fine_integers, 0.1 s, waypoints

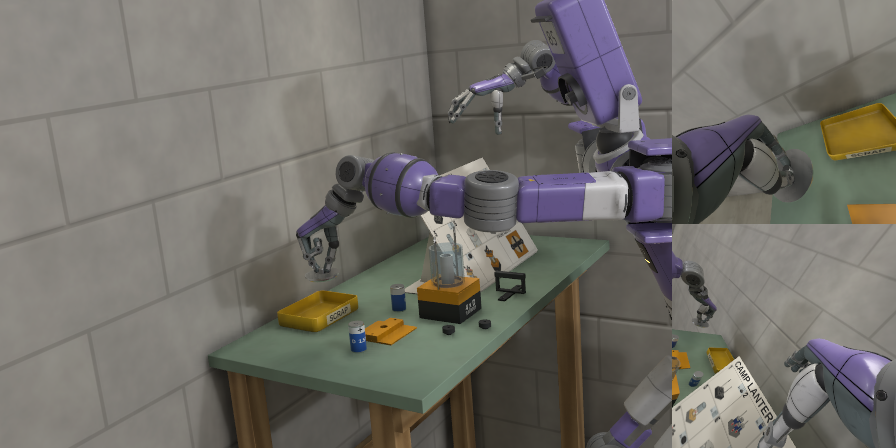R 321 -382 391, 34 0 -94, 94 0 34, 96, tips 15 -12 123, 21 106 124, 4 106 125, -13 107 122. L 714 9 177, -1 0 -100, -97 23 1, 1, tips 15 -36 124, 18 -58 125, 7 -45 63, -10 -43 56. Base. Camera 593 1596 643, 5 -97 -23, -99 -3 -11
32115,-38228,39075,20309,20295,3603,9600,1497,-1208,12305,2110,10568,12423,396,10635,12531,-1253,10672,12162,71359,854,17689,19391,-24603,-33,75,1481,-3590,12391,1760,-5836,12508,681,-4494,6286,-990,-4336,5609,0,0,0

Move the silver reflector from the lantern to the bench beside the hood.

32077,-38205,39039,20296,20288,3659,9600,1492,-1200,12307,2112,10562,12425,393,10631,12533,-1256,10666,12164,72192,1364,9734,20410,-23878,38,0,1711,-5271,11798,1919,-4188,11826,675,-4493,6377,-989,-4343,5611,43,29,0
